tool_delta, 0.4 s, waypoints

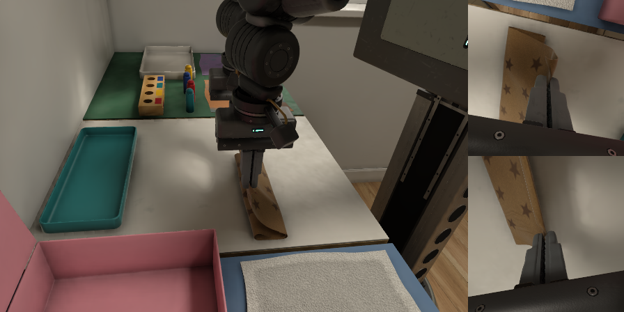R 23 334 586, 1 100 0, -99 1 -13, 2. L 44 332 417, 1 100 0, -99 1 -13, 2. Base. Camera 441, 3 57 82, 100 -6 0

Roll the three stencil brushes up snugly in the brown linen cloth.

R500541556499500500498 L501542557499500500498 B500500500
